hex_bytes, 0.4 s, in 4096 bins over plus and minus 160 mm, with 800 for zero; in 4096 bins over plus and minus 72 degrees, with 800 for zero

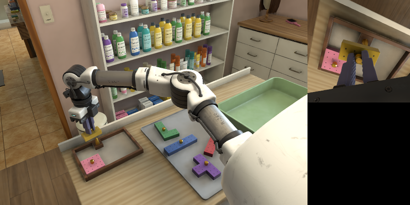R -268 557 650, 0 100 -1, 37 0 93, 13. Base. Camera 668, -3 57 82, 100 5 0

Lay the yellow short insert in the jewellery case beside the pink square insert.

9006E49E88037F7873FFF800800800
